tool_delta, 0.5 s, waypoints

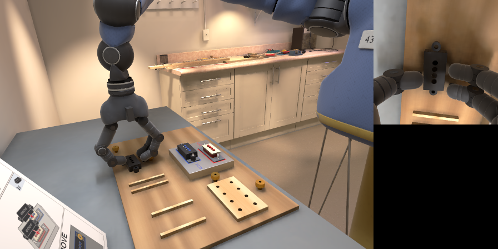R -158 293 530, 0 100 -1, 87 0 49, 31, tips 0 -28 159, 15 26 160, -15 26 160. Camera 319, -2 36 93, 100 6 0

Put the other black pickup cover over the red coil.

R500500500500500500477t500505499i500494500m500495500
